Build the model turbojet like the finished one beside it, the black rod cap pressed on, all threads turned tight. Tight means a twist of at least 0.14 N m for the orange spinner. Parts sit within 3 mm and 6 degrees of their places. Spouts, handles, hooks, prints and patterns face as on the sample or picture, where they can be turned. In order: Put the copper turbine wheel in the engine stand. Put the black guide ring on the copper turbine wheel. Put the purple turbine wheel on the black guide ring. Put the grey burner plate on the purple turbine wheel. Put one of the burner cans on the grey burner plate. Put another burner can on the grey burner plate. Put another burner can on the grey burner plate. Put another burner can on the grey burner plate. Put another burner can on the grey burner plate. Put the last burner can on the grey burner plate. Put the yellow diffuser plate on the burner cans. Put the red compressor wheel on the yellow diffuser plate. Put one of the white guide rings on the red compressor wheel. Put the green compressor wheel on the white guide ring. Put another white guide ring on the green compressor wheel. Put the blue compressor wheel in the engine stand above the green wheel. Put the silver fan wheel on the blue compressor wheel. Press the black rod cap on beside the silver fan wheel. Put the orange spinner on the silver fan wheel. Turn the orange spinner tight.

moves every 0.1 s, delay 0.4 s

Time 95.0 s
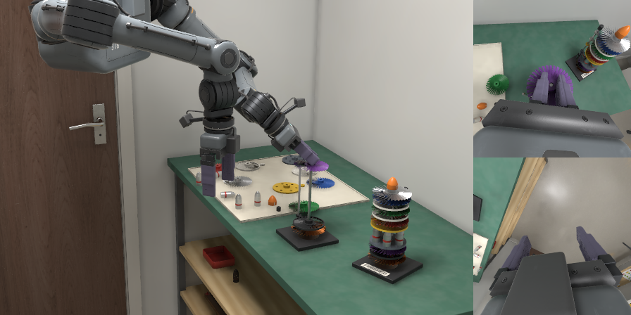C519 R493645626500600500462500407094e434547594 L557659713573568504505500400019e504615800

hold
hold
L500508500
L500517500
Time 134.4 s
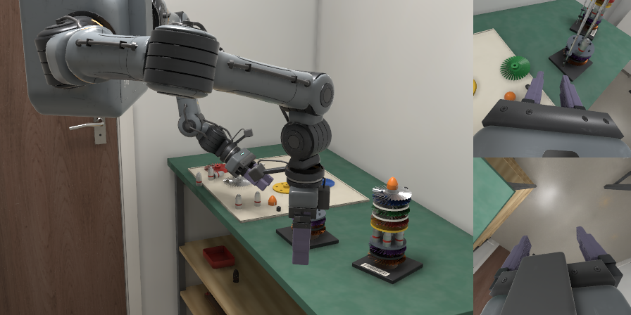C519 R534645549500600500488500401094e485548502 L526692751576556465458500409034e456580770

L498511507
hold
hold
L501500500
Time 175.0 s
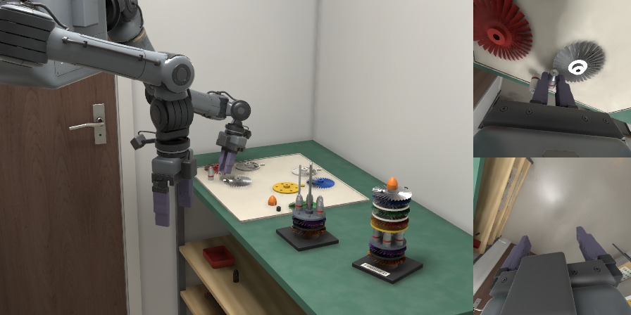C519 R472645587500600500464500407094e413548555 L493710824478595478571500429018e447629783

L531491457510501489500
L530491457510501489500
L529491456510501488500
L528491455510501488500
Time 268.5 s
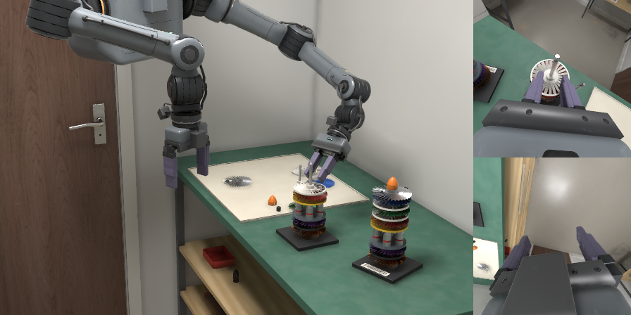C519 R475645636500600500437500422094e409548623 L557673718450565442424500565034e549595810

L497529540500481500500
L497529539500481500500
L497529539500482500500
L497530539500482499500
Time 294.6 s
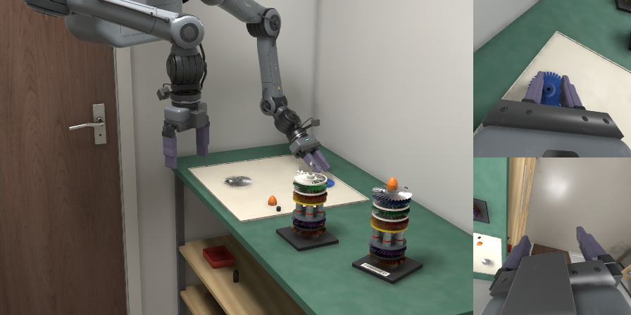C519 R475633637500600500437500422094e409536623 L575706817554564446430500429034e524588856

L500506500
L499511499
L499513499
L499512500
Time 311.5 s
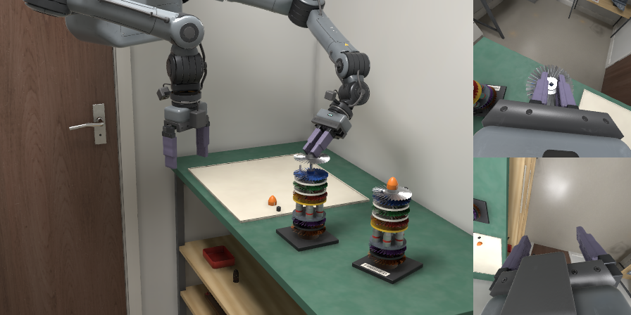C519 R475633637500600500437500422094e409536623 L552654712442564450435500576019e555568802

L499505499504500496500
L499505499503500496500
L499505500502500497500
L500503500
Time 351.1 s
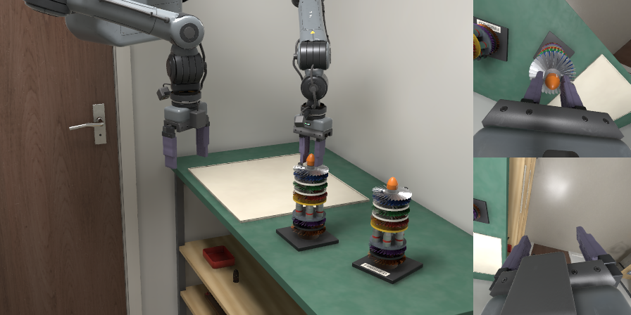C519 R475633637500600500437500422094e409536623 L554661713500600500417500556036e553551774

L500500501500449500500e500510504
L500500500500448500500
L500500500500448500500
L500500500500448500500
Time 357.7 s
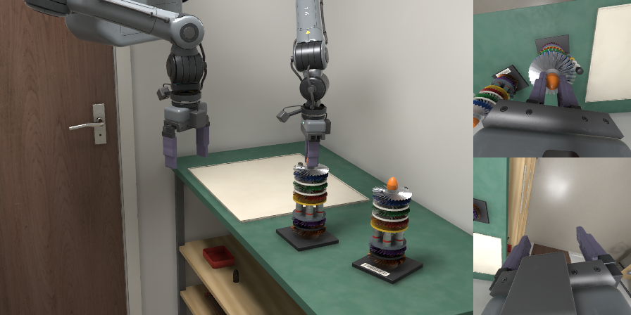C519 R475633637500600500437500422094e409536623 L554662713500600500489500599025e550542769

L500500500500455500500
L500500500500449500500
L500500500500449499500
L500500500500449499500
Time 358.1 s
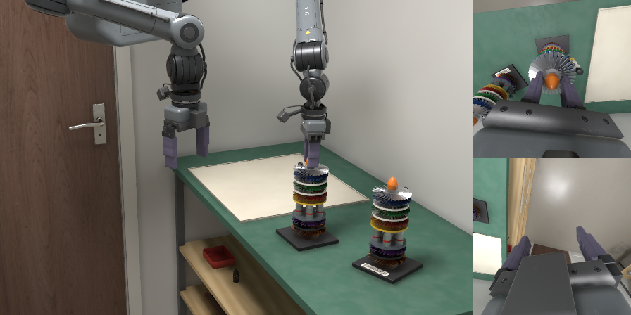C519 R475633637500600500437500422094e409536623 L554662713500600500485500599036e551543769

L500500500499448500500
L500500500499448500500
L500500500500449500500
L500500500500449500500e501509504
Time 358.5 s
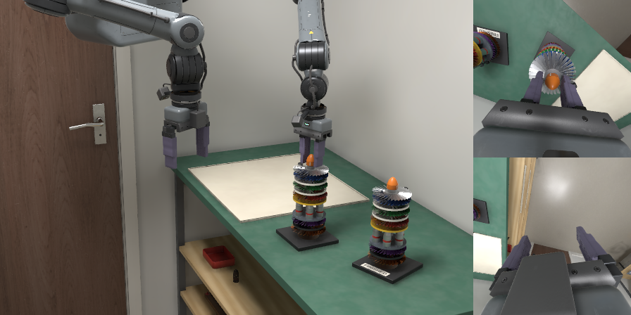C519 R475633637500600500437500422094e409536623 L554662713500600500423500563036e552548773

L500501500500449500500
L500500500500449500500
L500500500500448500500
L500500500500448500500
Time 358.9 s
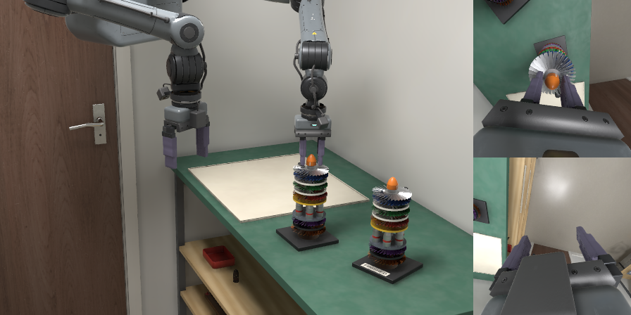C519 R475633637500600500437500422094e409536623 L554662713500600500401500490036e553555777

L500500500500449500500
L500500500500449500500
L500500500500448500500
L500500500500448500500e498508502
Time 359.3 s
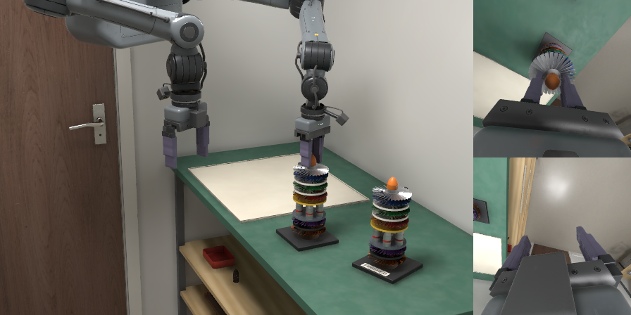C519 R475633637500600500437500422094e408536623 L554662713500600500437500422036e553560779

L500500500500449500500
L500500499500449500500e499502501
L500501501500448500500
L500500500500449500500e500500500
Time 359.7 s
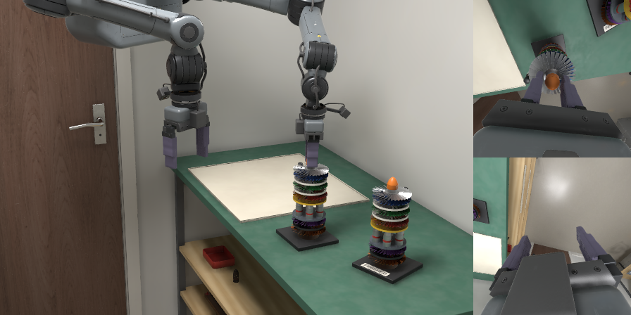C519 R475633637500600500437500422094e409537623 L554662713500600500511500401036e553565781

L500501500500449500500e500499499
L500500499500448500500e501496499
L500500500500448500500
L500499500500448500500e500501501
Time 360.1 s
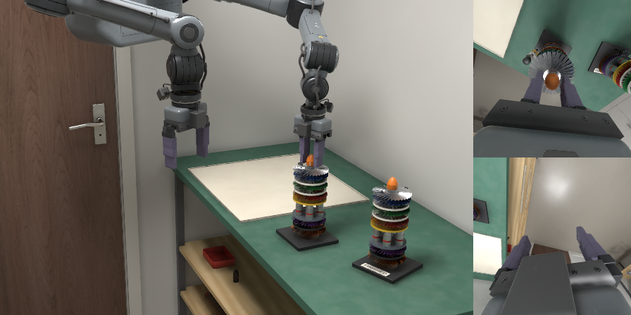C519 R475633637500600500437500422094e409536623 L554662713500600500578500438036e552568781

L500500501500449500500e500498500
L501499500500449500500
L500500500500456500500
L499501500500477500500
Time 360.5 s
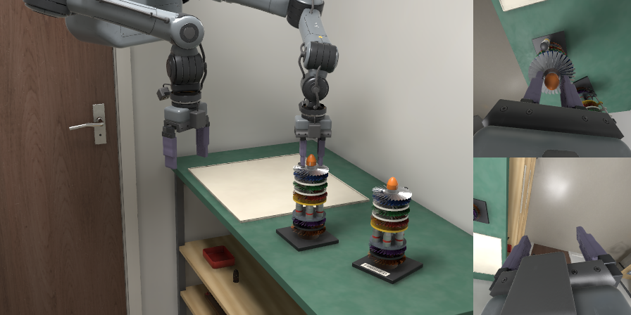C519 R475633637500600500437500422094e409536623 L554662713500600500599500512036e552567781

L500500500500494500500
hold
L500500500500500500464
hold
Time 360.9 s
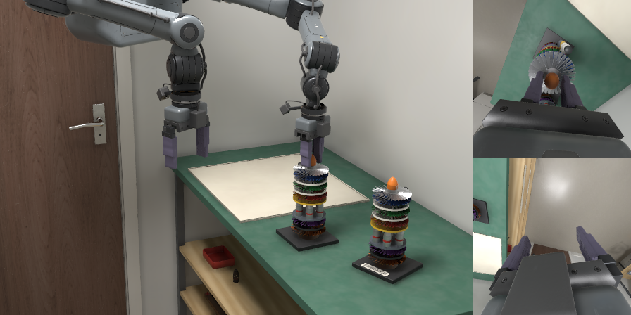C519 R475633637500600500437500422094e409536623 L554662713500600500565500576036e552569782

hold
hold
hold
hold
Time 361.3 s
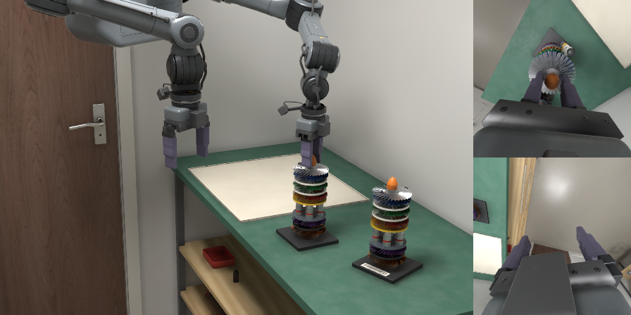C519 R475633637500600500437500422094e409536623 L554662713500600500561500579036e552569782

L500500500500508500500e501495499
L500500500500529500500
L500500500500547500500
L500500500500553500500
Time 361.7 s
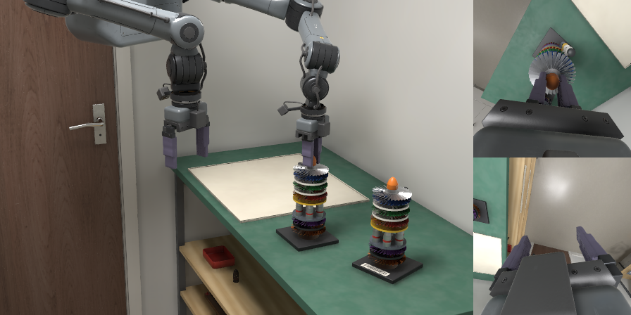C519 R475633637500600500437500422094e409536623 L554662713500600500561500579026e552569782

L500500500500553500500e502487496
L500500500500553500500
L500500500500553500500
L500500500500553500500
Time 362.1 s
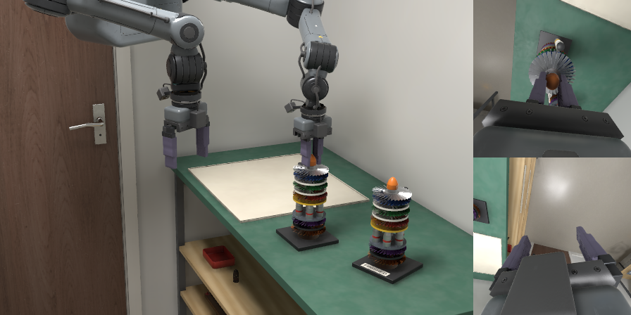C519 R475633637500600500437500422094e409536623 L554662713500600500592500540026e552567781

L500500500500554500500e501486494
L500500500500554500500
L500500500500553500500
L500500500500553500500
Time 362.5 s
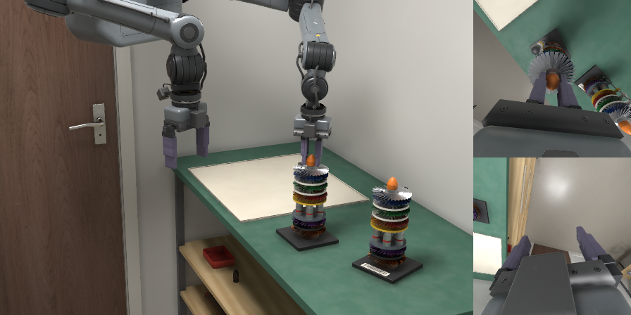C519 R475633637500600500437500422094e409536623 L554662713500600500592500461026e553562779

L500500500500553500500e499486491
L500500500500553500500
L500500500500554499500
L500500500500553499500
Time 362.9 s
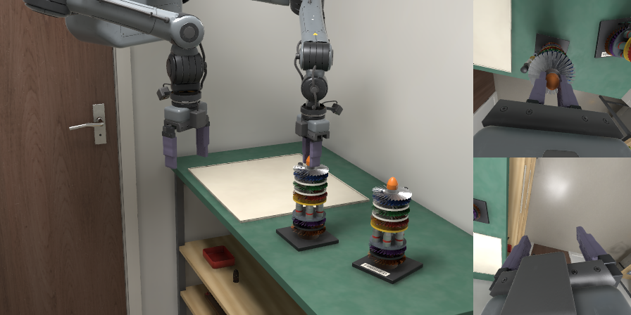C519 R475633637500600500437500422094e409536623 L554662713500600500535500406025e553556777

L500500500500553500500
L500500500500553500500e499492495
L500500500500545500500e500498498
L500500500500525500500
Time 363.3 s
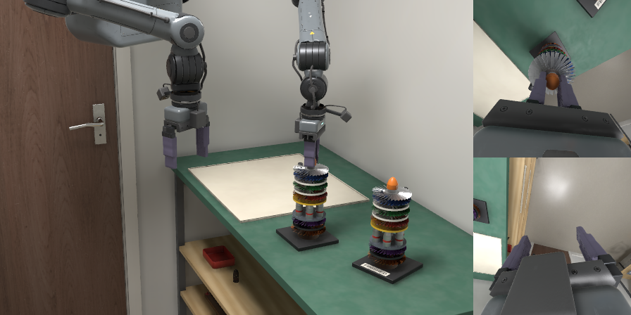C519 R475633637500600500437500422094e409536623 L554662713500600500456500410025e553550774

hold
hold
hold
L500500500500514500500e501502501
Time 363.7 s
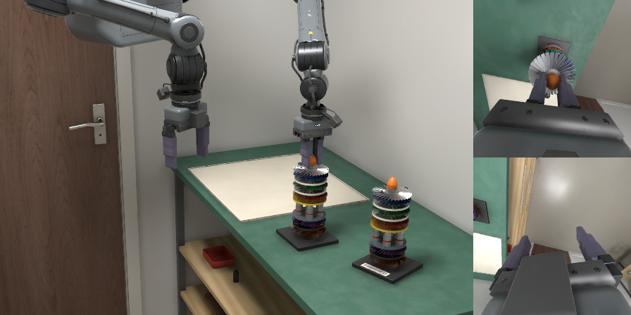C519 R475633637500600500437500422094e409536623 L554662713500600500408500460025e552547772

L500500500500528500500e501503501
L500500500500533499500
Re500499500 L500500500500534500500e500500499
L500500500500535500500
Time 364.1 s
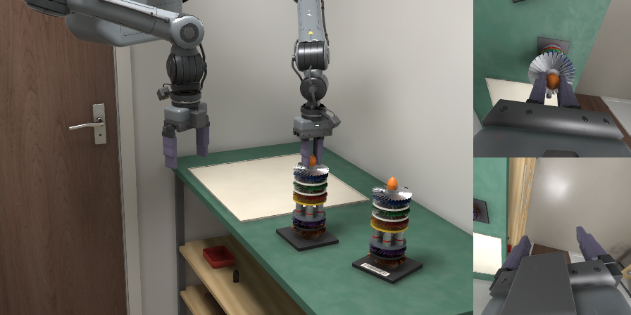C519 R475633637500600500437500422094e409536623 L554662713500600500406500465025e552547772

Re499500500 L500500500500535499500e500500499
L500500499500535500500e500502500
L500500500500536500500
L500500500500536500500e500500500
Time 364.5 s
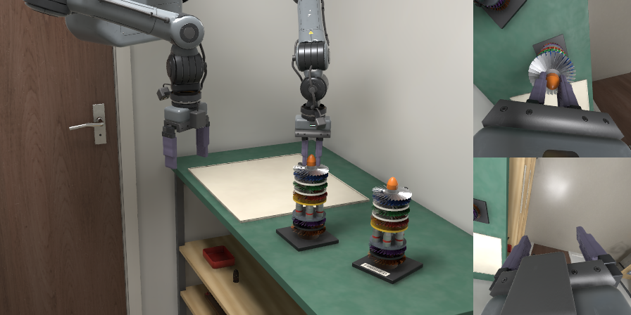C519 R475633637500600500437500422094e409536623 L554662713500600500401500514025e552547772

L500500500500535500500
L500500500500535500500
L500500500500535500500
L500500500500535500500
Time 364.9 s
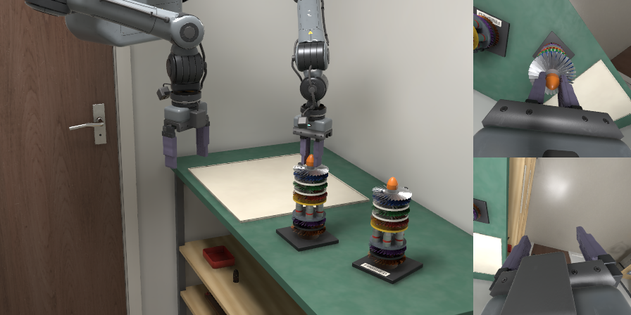C519 R475633637500600500437500422094e409536623 L554662713500600500421500561027e552547772

L500500500500533500500
L500500500500521500500
hold
hold
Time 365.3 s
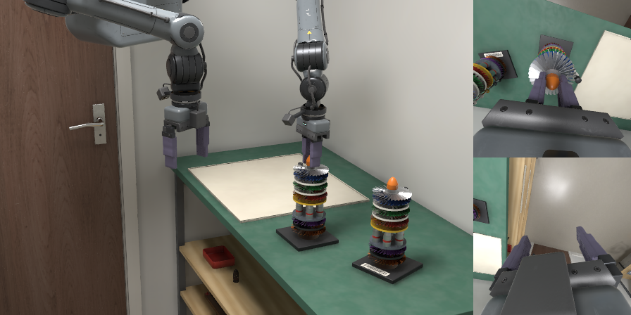C519 R475633637500600500437500422094e409536623 L554662713500600500462500592027e551545771

L500500500500501500517
hold
hold
hold
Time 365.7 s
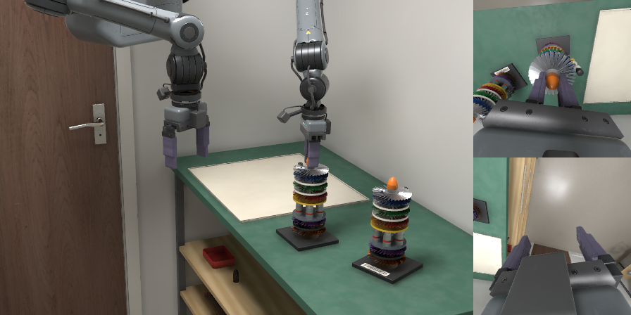C519 R475633637500600500437500422094e409536623 L554662713500600500485500599027e551543769

hold
hold
L500499500
L500494500
L500488500
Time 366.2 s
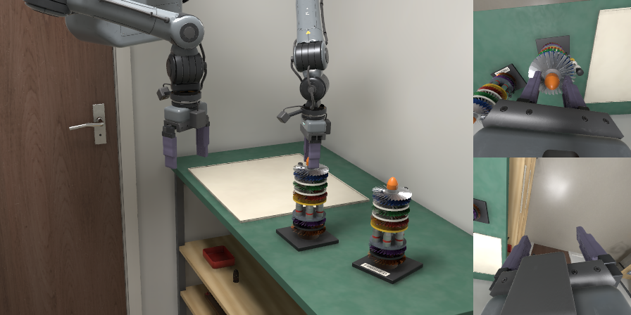C519 R475633637500600500437500422094e409536623 L554662713500600500486500599044e551543769

L500477500
L500467500
L500462500
L500464500
L500473500
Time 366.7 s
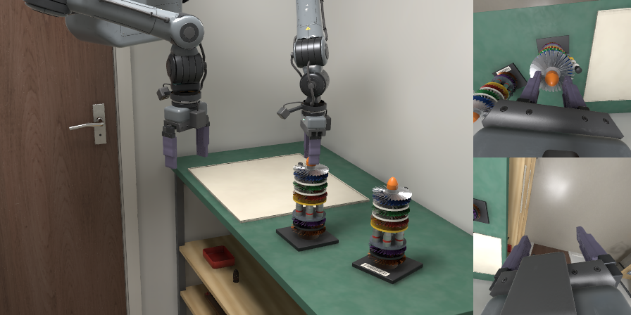C519 R475633637500600500437500422094e409536623 L554658713500600500486500599044e551541770

L500483500
L500493500
hold
hold
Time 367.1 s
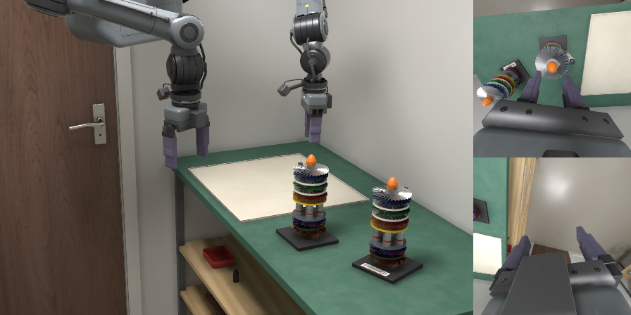C519 R475633637500600500437500422094e409536623 L554642713500600499486501599044e551531774

hold
hold
hold
hold
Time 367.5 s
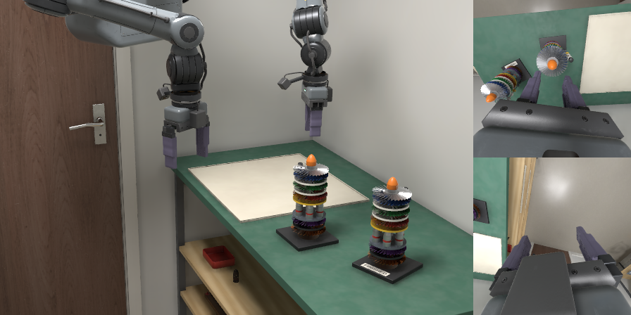C519 R475633637500600500437500422094e409536623 L554639713500600500486500599044e551528775

hold
hold
hold
hold
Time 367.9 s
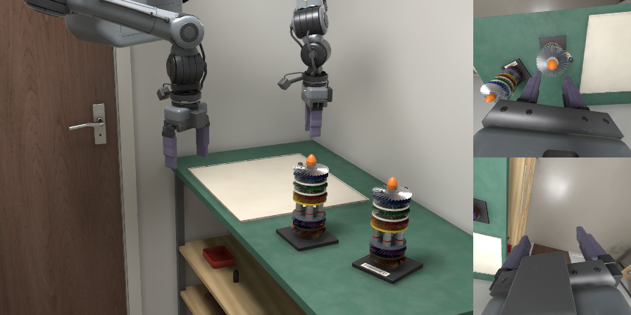C519 R475633637500600500437500422094e409536623 L554639713500600500486500599044e551528775

hold
hold
hold
hold
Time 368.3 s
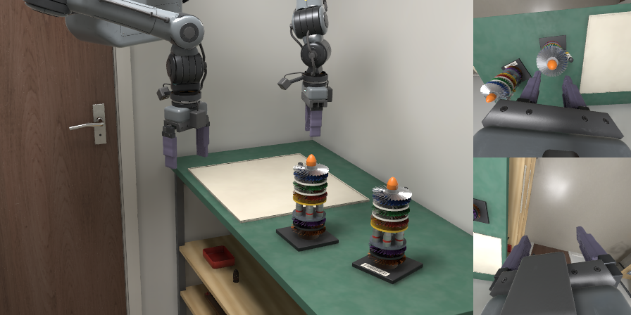C519 R475633637500600500437500422094e409536623 L554639713500600500486500599044e551528775

done
